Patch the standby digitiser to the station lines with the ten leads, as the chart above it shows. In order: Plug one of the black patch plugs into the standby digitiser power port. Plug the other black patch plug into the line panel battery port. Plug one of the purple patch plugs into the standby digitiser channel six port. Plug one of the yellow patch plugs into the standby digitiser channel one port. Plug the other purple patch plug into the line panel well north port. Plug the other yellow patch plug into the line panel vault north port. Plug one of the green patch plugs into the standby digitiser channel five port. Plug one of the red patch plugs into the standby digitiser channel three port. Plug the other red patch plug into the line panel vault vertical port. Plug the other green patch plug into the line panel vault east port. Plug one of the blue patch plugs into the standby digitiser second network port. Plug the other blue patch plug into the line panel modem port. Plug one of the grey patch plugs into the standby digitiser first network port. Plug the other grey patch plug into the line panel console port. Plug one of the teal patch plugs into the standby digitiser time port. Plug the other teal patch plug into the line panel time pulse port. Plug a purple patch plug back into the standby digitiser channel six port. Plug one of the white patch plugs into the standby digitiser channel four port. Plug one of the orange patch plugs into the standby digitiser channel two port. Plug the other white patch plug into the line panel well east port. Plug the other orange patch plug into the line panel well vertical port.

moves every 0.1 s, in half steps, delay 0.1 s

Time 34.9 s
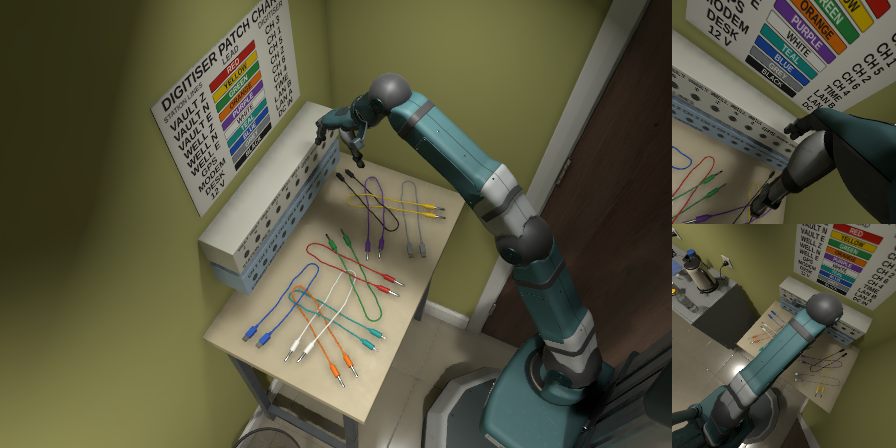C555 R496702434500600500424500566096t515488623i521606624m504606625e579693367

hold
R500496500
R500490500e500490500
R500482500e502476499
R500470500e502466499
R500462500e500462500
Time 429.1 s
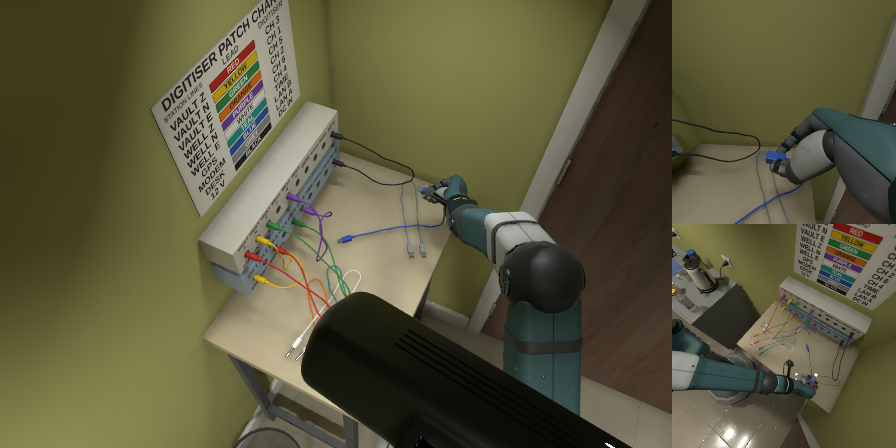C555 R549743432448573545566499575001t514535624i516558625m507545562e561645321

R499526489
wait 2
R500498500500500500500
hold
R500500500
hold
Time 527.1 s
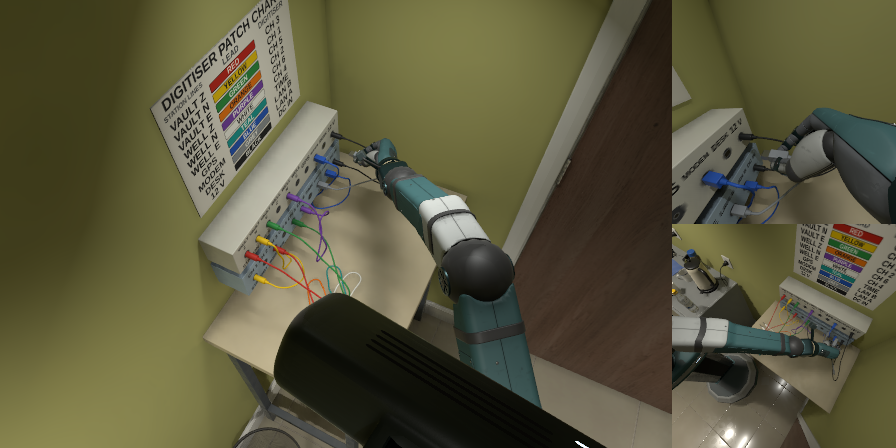C555 R506728454436564542554499584000t515538624i516560625m507545563e543655329

R446514533500494500500
R459514522502496501500
R472510513502496501500
R488506507
hold
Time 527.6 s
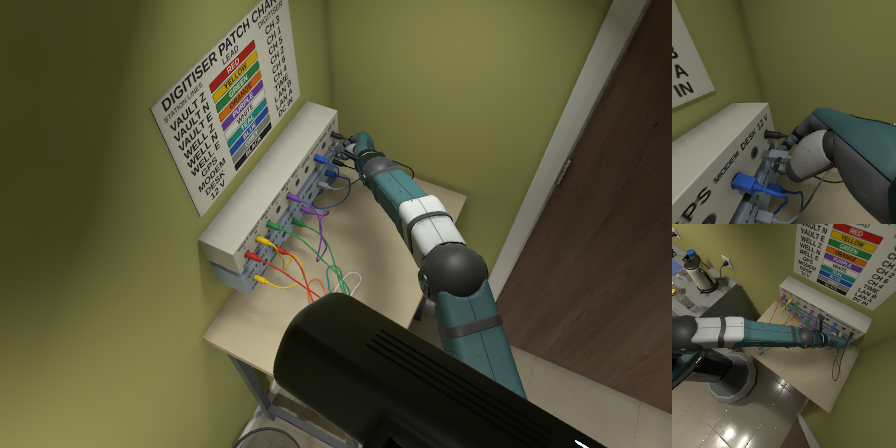C555 R494731461434565539550499587000t515538624i516560625m507545563e538667335

hold
R500498500
hold
hold
hold
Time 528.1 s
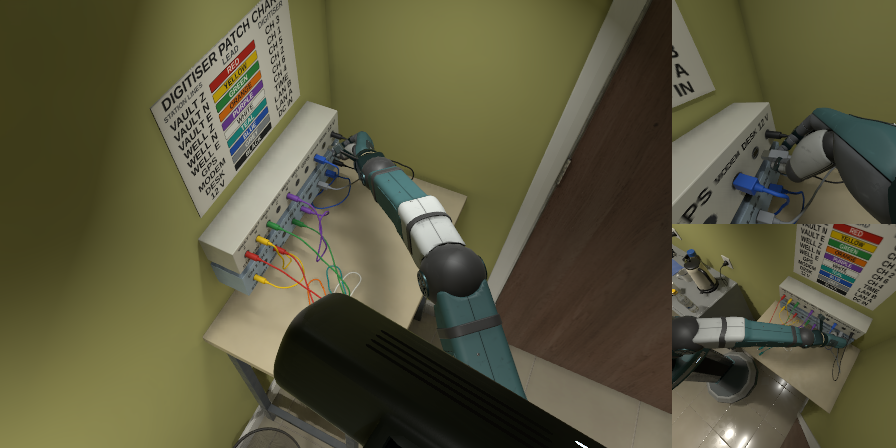C555 R494731461434564539550498587000t515538624i516560625m507545563e538668335

hold
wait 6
R492498506494500500500
R487498511487500501500
R487500509
R490498506
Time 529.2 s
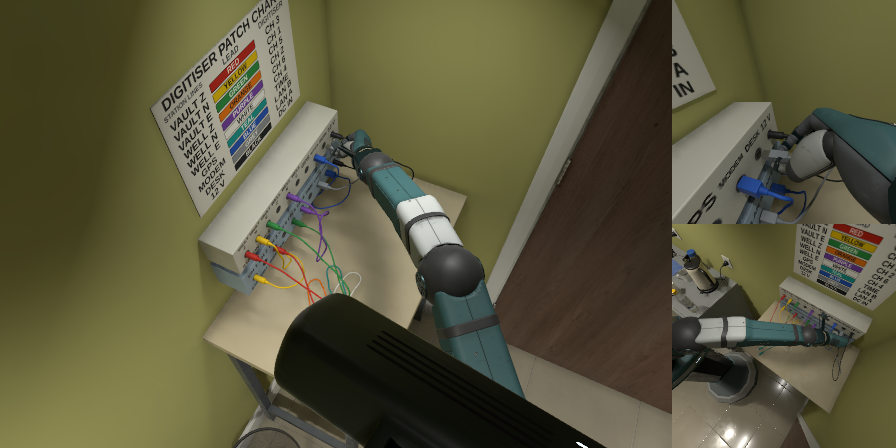C555 R493731462434566536550503587000t515538624i516560625m507545563e537670336

R491498504
R491498504500498500500
R495500503
Rt505526488
R498500499500500500500
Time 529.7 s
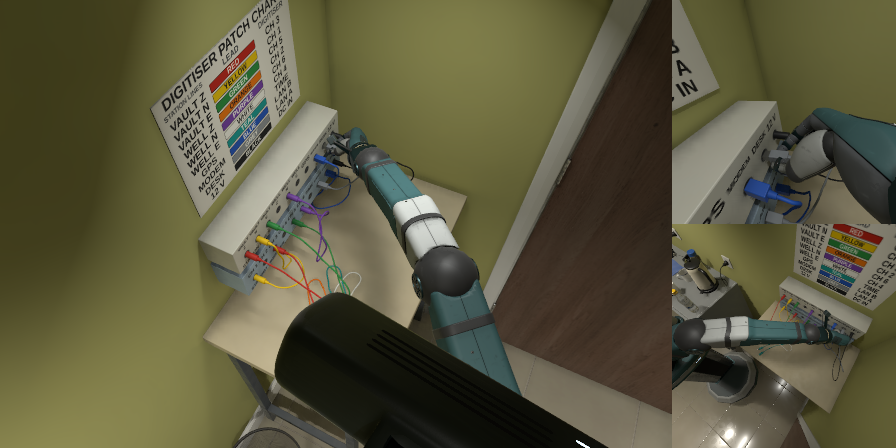C555 R491731464434567535549504587000t515538623i516560625m507545563e536673337

hold
hold
R496496499
R494494500499500502500
R489496503
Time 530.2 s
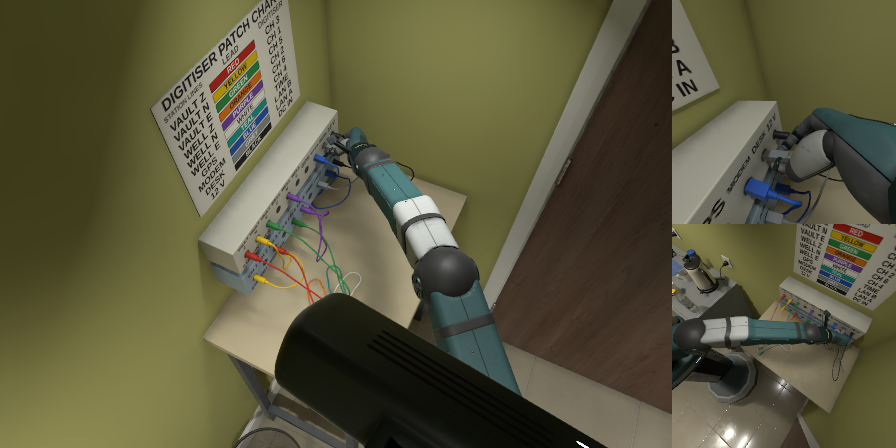C555 R491731463434567535549504587000t515538624i516560625m507545563e536673337

R482496506
R479498509500498500500
R479498509
R480498507
R480498505t506527487
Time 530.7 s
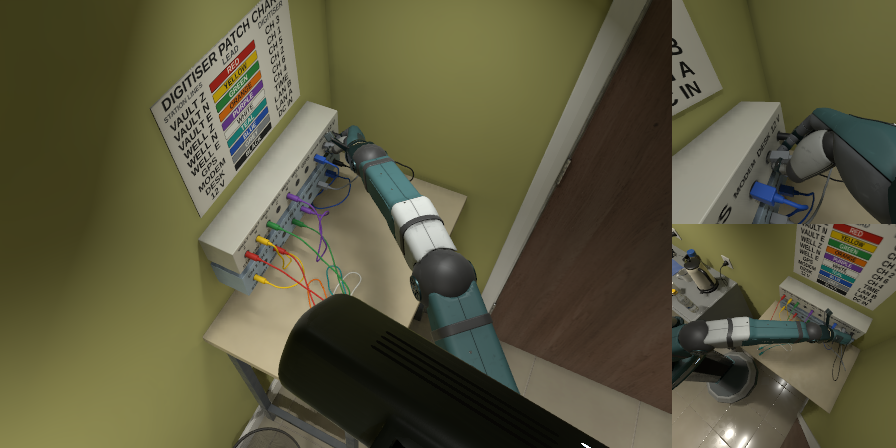C555 R489730465434567534549505587000t513538623i516560625m507545563e535676338

hold
hold
hold
hold
hold
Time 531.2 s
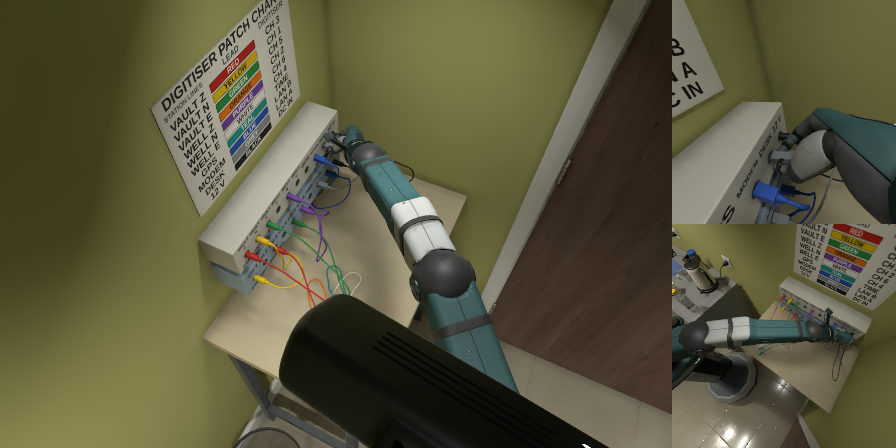C555 R488730465433567534549505587000t511539623i516561625m507545563e535676338

hold
R484500504
R486500505t506520492i504478491
R493500502t502507498i501492498
R502500499502500501500t500499500i500501500
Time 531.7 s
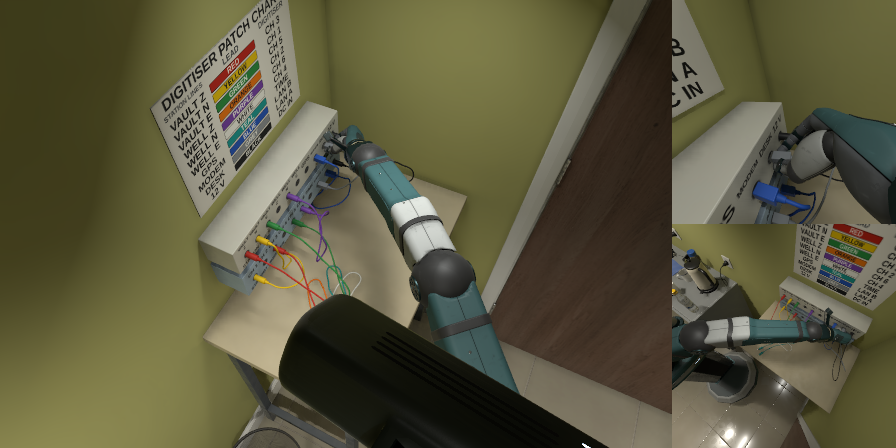C555 R488730465433567534549505587000t511539623i516561625m507545563e535676338

R503500497t500498500i500502500
R505500497500500500500
R514500493500502500500t500499500
R524500488
R527500482500504500500
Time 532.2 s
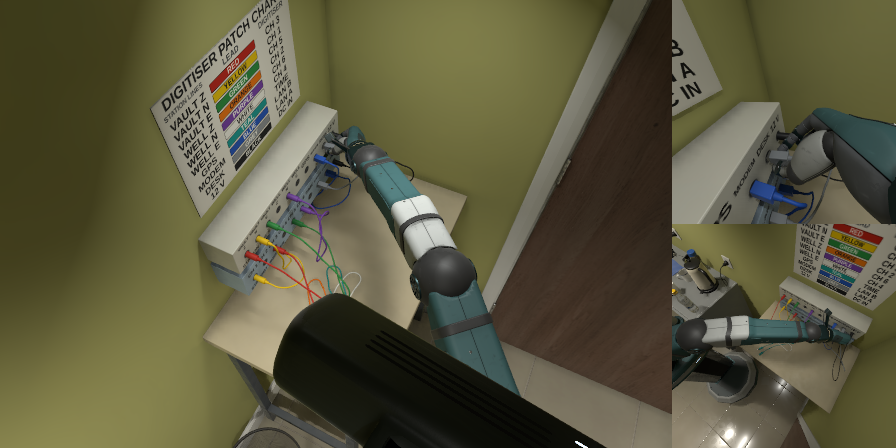C555 R490730464434566535550505587003t511536623i515564625m507545563e536673337

R525500484
R515500489
R503500497t502496501i500499500m500499505
Rt503495501m500499504
Rm500499508
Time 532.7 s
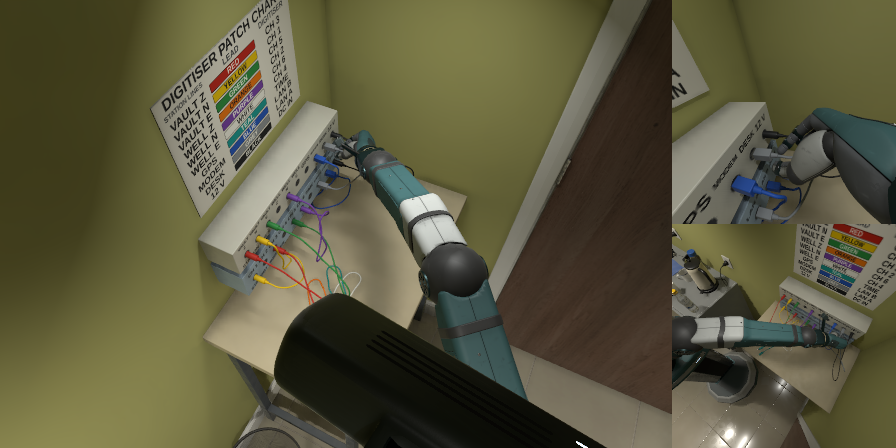C555 R495730461434566536551504586003t511536623i515563625m507545563e538667335

Rt502504500i500496500m499500508
Rt502504500i500496500
Rt501504500i500495500
Rt501503500i500499500
Rt500503501i500501500
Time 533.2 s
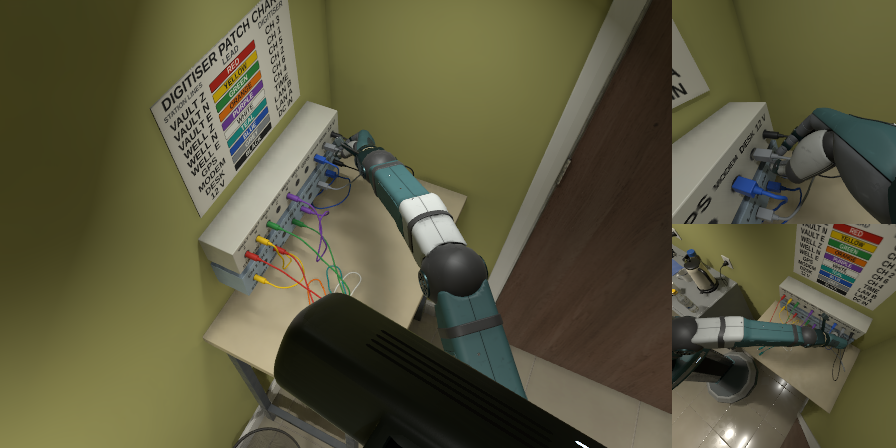C555 R495730461434566536551505586001t515536624i516560626m506544574e538667335

R493500502
R486500507500498500500t500504500
R483500510i500499500
R483500508500498500500t501507498i501492498m500499499
R486500507t503506498m500499498
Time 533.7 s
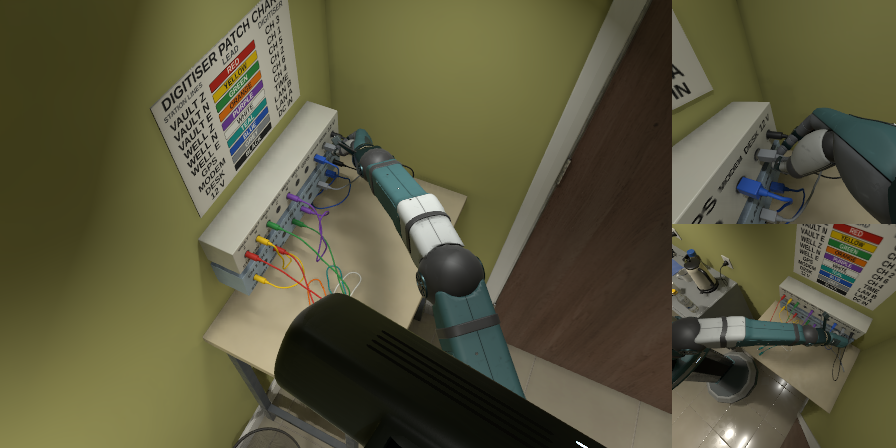C555 R493730462434567535551505586000t513539625i515561626m506544574e537670336

R486500505i501491497
R484500504t505506498m500500498
Ri501492498m500500498
R485502502
hold
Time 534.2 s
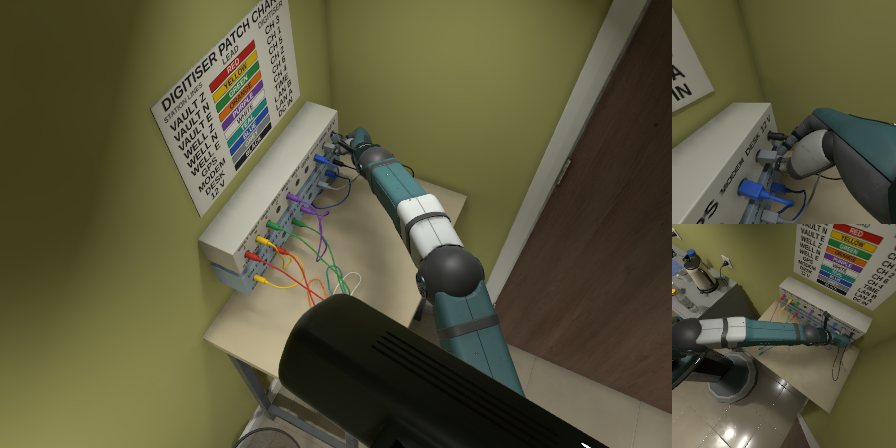C555 R493730462434567535551505586000t513539624i515560626m506544571e537671337

hold
R485502502
R483504504
hold
hold
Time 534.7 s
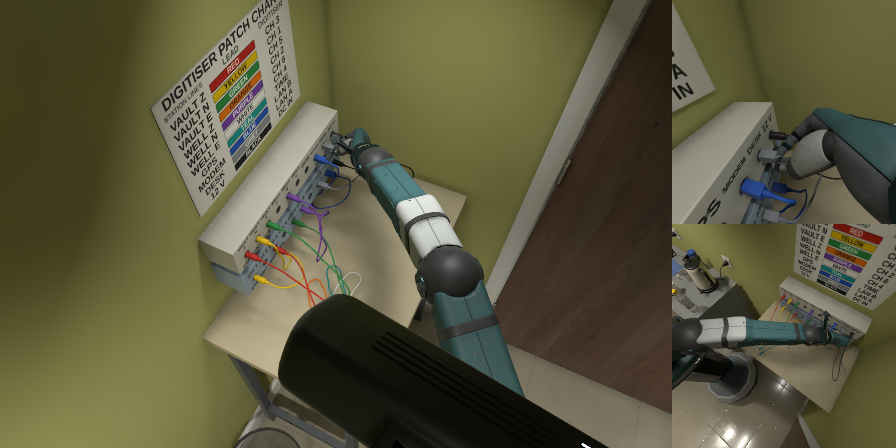C555 R492730462434566535550505586000t513539624i515560626m506544571e537671337

R494500500t504505499i501494499
R501498498t501501500i500498500
R500500500500500500500t500499500i500502500
R500498500t499497500i499504500
R505494497t500493500i500506500
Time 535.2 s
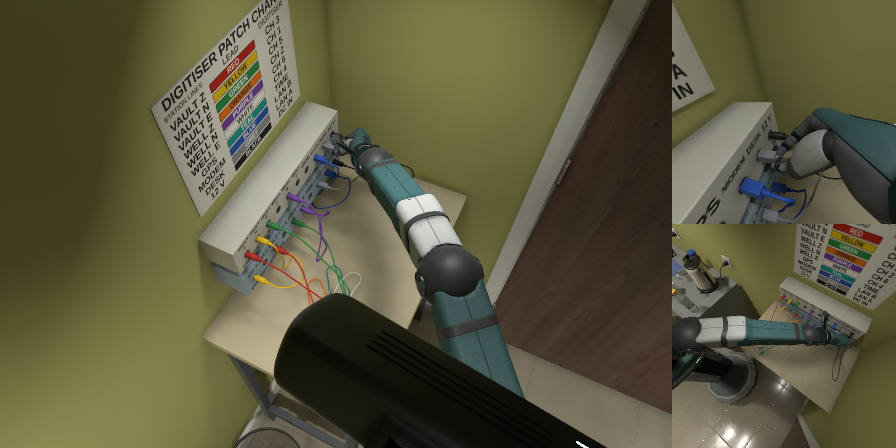C555 R493730462434567535551505586000t513538625i515560626m506543571e537670336

R512486493500502500500t501489499i500508499m500500502
R529478485500504500500t502492500i500504500
R543472478500504500500i500501500m500500502
R546468475500506500500i500498500m500500502
R537472477
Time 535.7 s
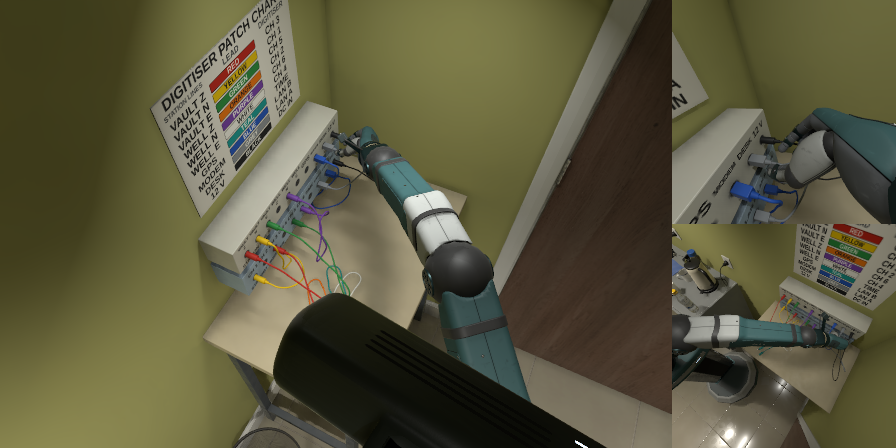C555 R499725459435566537553504585012t514528624i515567626m506543573e540663333

R522484485500502500500
hold
hold
hold
R515492481499494489500
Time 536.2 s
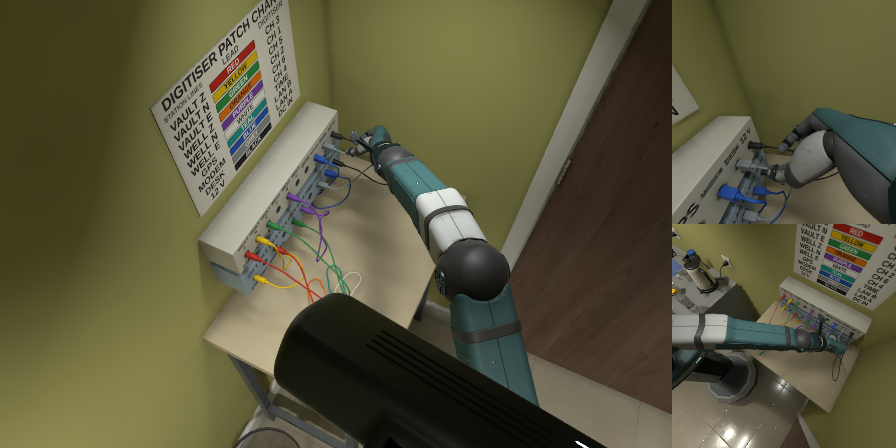C555 R504722456436566539555504584012t515528624i516566625m506543574e542657330

R533486459498488477500
R551480431497480464500
R560486406496470451500
R553502390496462443500
R540522384497456441500
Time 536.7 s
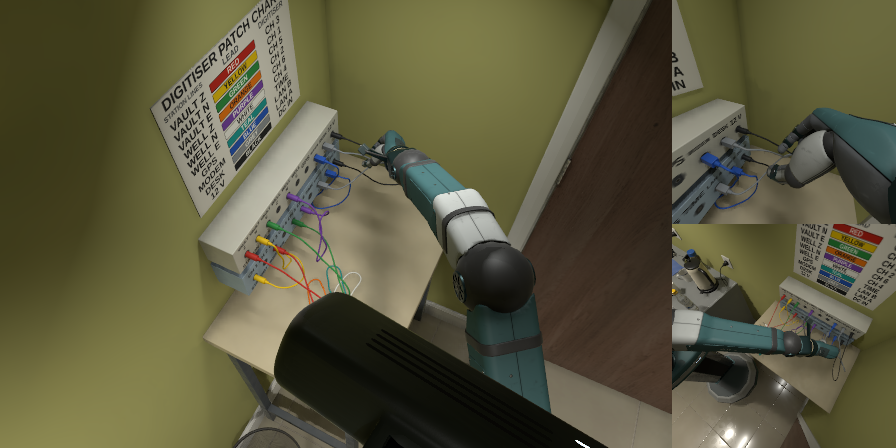C555 R515719442450582529541493591012t515528624i516566625m506543574e547644320

R526540383499450442500
R514552382498448444500
R506562382500446446500
R500570382501444447500
R495574383503444449500
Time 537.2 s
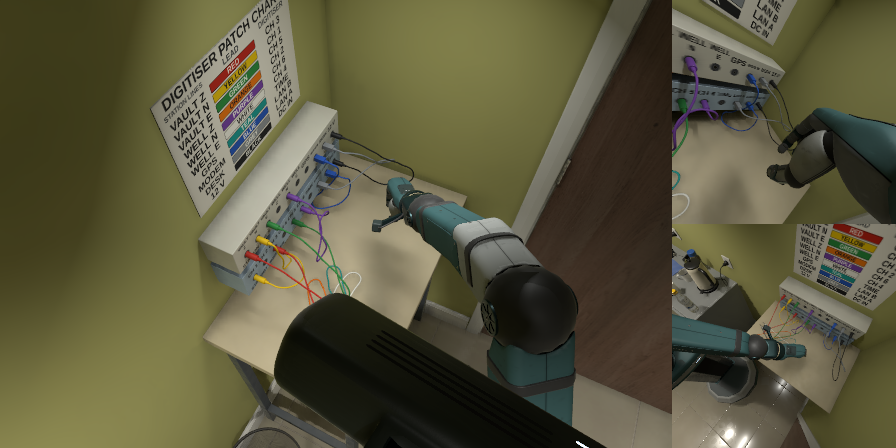C555 R524731409490598516489483598012t515528624i516566625m506543574e550631304

R493576384504442452500
R493578384504442452500
R492576388505444456500
R494560412505454466500
R495542439502468476500
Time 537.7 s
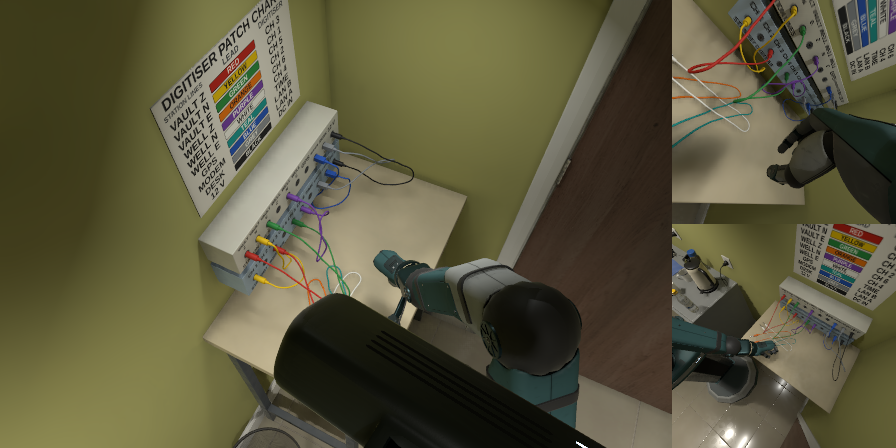C555 R524752378524593527435495576012t515528624i516566625m506543574e547629298

R496522468501484488500
R499506489
R499500498498500499500
hold
hold
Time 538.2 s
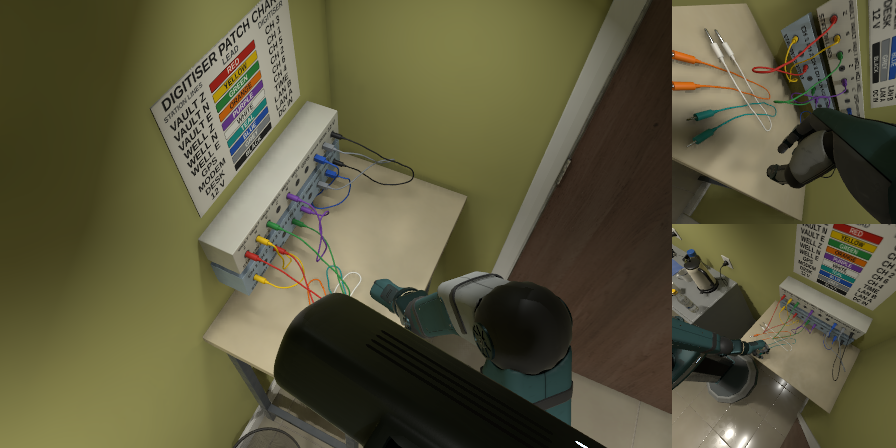C555 R524757370530590532424502565012t515528624i516566625m506543574e546629299

hold
Rt500496501i499506501
Rt500484502i499519502
Rt500472501i499530500
Rt500467498i500530498
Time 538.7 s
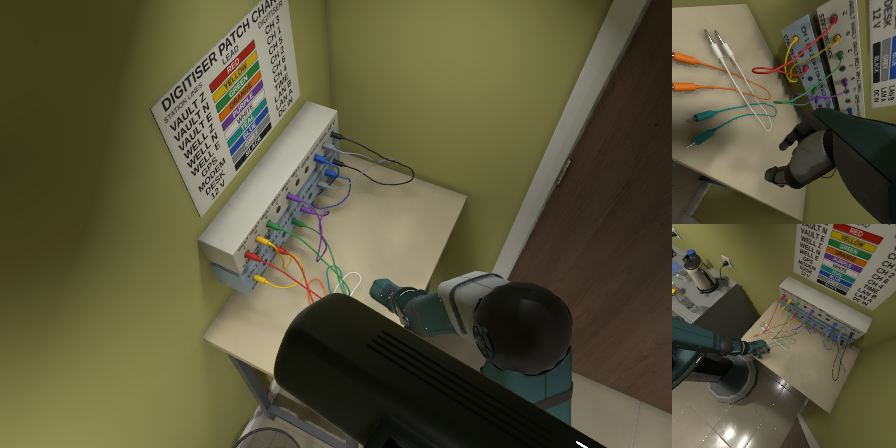C555 R524757370530590532424502565026t515519626i515577627m506543574e546629299

Rt501474496i501523496
hold
hold
Rt500497500
hold
hold
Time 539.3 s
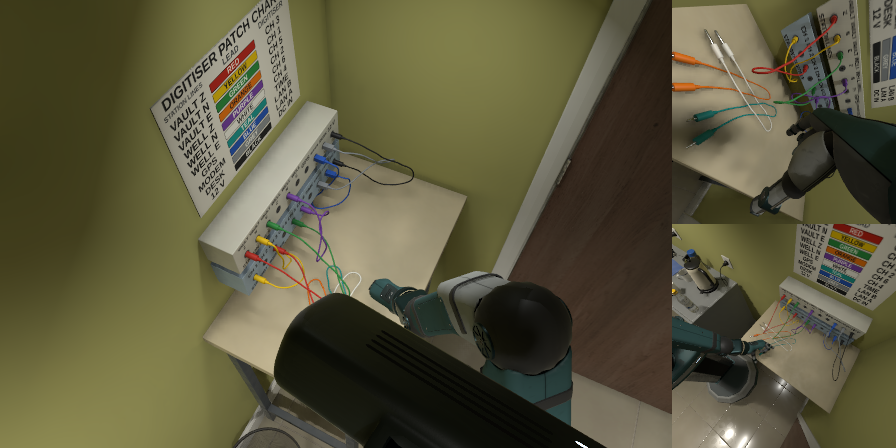C555 R524757370530590532424502565072t515488623i516606624m506543574e546629299

hold
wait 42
R502506492497512510500t500513502i500485502
R505514483494526521500t500517500i500482498
R507524473491542535500t500515499i500484496
R510534463488554546500t500510493i500487484
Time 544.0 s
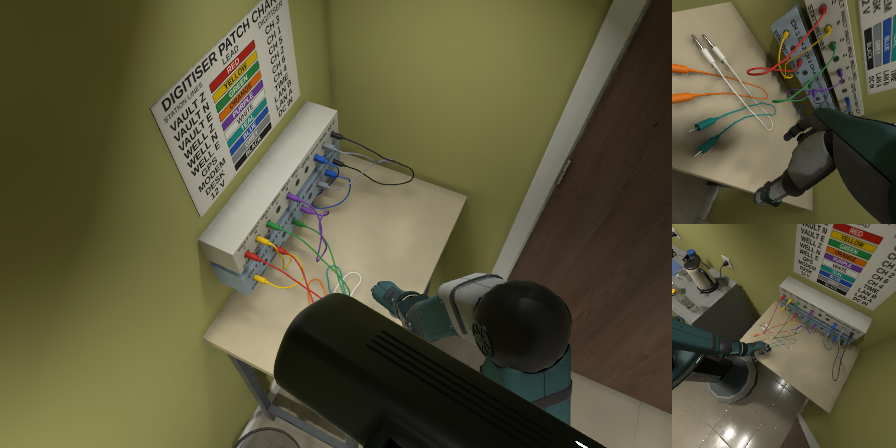C555 R524759367523594525434496575051t515501624i516590624m506543574e546629299

R509540459482562553500t500511486i500489485
R508542461478566554500t500510485i501490489
R509544465472566551500t501512488i501490496
R508548471471568548500t501512494i501492499
R506550479475566547500t500503498i500499499
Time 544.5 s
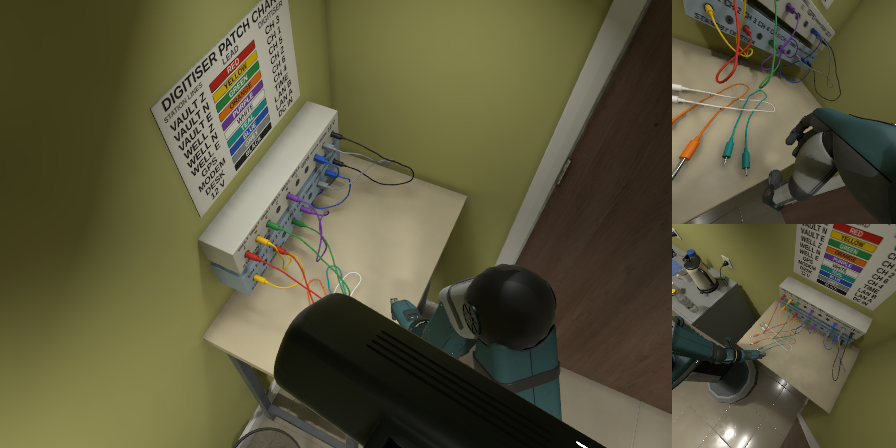C555 R525771356484599502493496600025t516518608i517573608m506543574e545634307

R504550486482562545500t500503500i500498500
R502540492491548535500t500501500
R502528499496532524500
R502514499497518512500t500502500
R502504501499506504500t501503499i501496499m500500499
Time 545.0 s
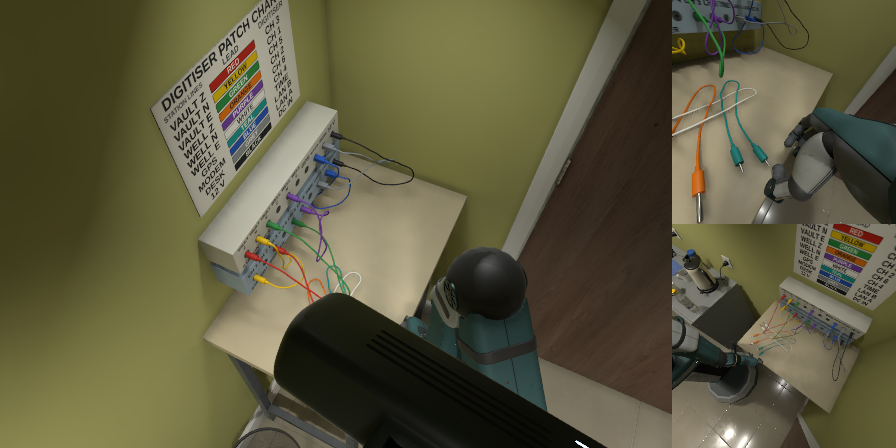C555 R524781353453588505536514592018t516523607i517569608m506543574e542645320

Rt500501500i500499500m500500501
Rt500502499i500497499m500500499
R498502501502498501500t500501500i500501500m500500501
R483510508510496503500i500501500
R468518519517492505500
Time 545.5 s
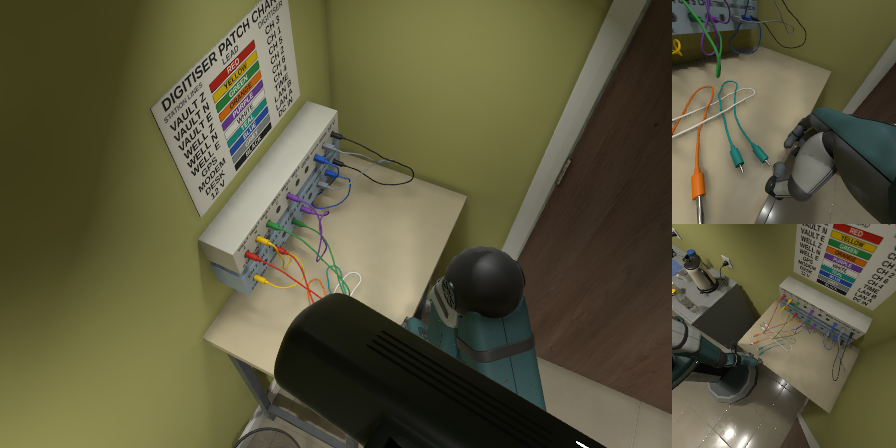C555 R523782354452587507535511593015t517526606i517568607m506543574e541647321

R459522522521490506500t500499500
R462524519521492507500
R477524509513496505500
R493522502
R500524500
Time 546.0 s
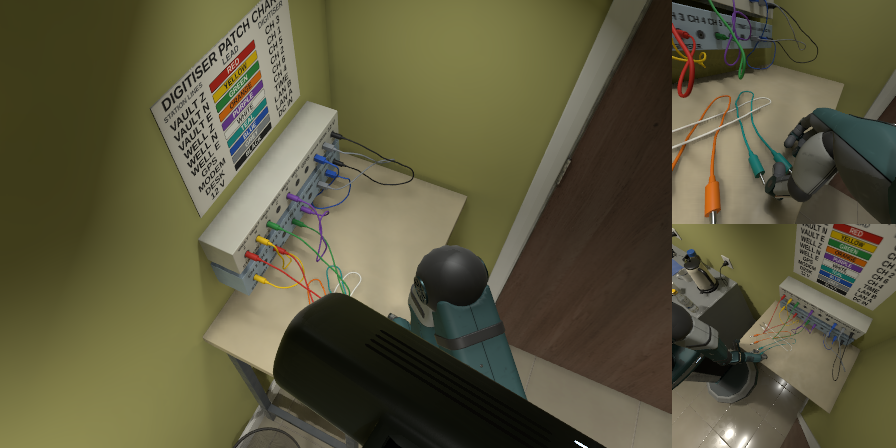C555 R515788358448584516529500596016t517525606i517568607m506543575e535657328

R500522500
R500512500
hold
R501500498
hold
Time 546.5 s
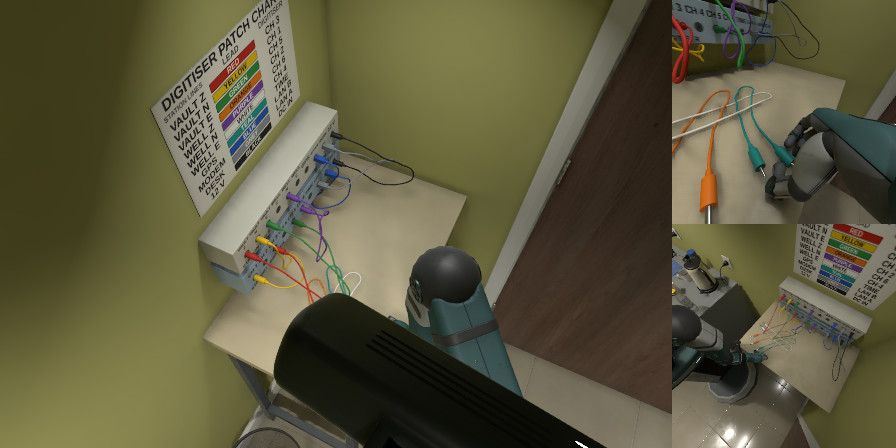C555 R515792358448584516529500596016t517525606i517568607m506543575e534662331

R500500500
hold
Rt501505500i501495500
hold
Ri500495500
Ri500495500
Rt500501500i500495500
